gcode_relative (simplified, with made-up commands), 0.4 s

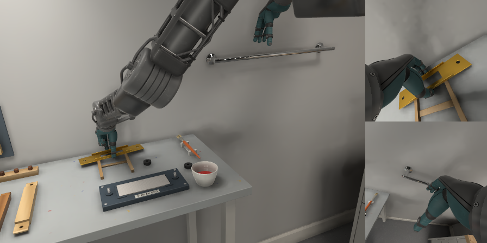R 408 -23 394, 6 12 -99, 97 -24 3, 96, tips 15 -12 123, 21 106 124, 4 106 125, -13 107 122. L 547 517 23, -1 1 -100, -99 -14 1, 46, tips 15 -18 125, 24 -80 126, 7 -79 126, -10 -40 62. Camera -428 551 477, 89 -29 -35, -33 -94 -5

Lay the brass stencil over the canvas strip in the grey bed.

T2 G91 G1 X-2.5 Y-0.7 Z21.2 A0.0 B0.0 C0.0 S31.4
T2 M100 (ring) 0.0 -0.1 -1.8
